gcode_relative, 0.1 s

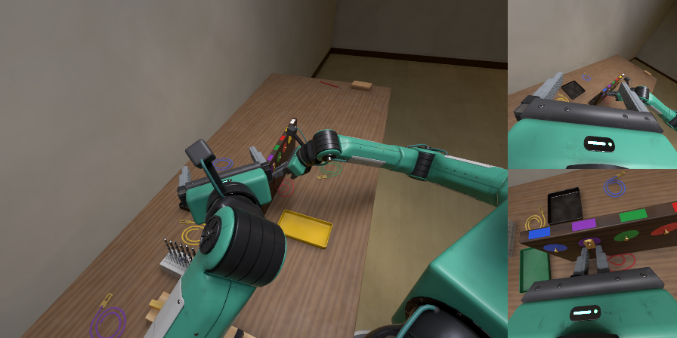R 661 25 144, 58 39 -72, 56 -83 0, 15. L 448 303 460, 92 -30 -23, -29 -95 11, 110. Base. Camera 102 436 762, 66 -37 -65, -53 -85 -4

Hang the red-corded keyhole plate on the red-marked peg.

T1 G91 G1 X-1.4 Y-0.6 Z0.1 A0.0 B0.0 C0.0 S0.2
